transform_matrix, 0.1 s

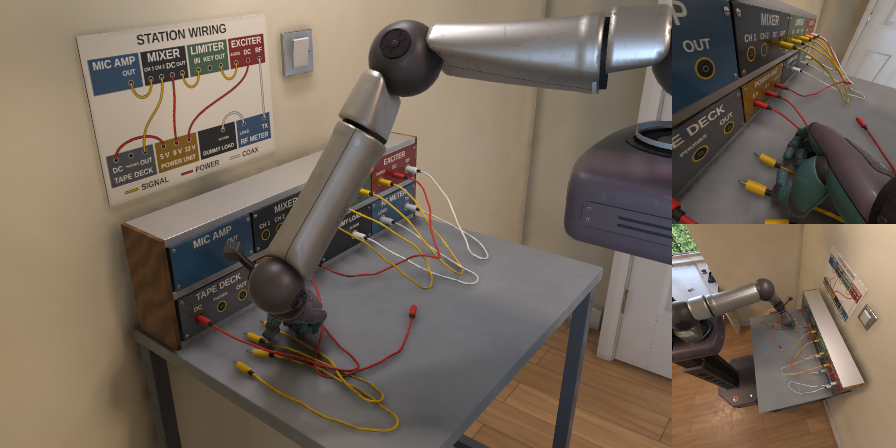R 579 201 9, 45 4 -89, 9 -100 0, 6, tips 17 32 106, 18 62 107, 7 44 74, -10 40 66, -21 39 59. Base. Camera -76 785 594, 61 -68 -41, -76 -65 -3
matrix: 0.887 0.087 0.453 0.579 0.078 -0.996 0.038 0.201 0.454 0.002 -0.891 0.009; gripper: 0.006; thumb: 0.017 0.032 0.106; index: 0.018 0.062 0.107; middle: 0.007 0.044 0.074; ring: -0.010 0.040 0.066; little: -0.021 0.039 0.059
base: 0.000 0.000 0.000

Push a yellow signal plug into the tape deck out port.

matrix: 0.887 0.088 0.453 0.581 0.079 -0.996 0.039 0.200 0.455 0.001 -0.891 -0.004; thumb: 0.018 0.032 0.106; little: -0.021 0.040 0.059
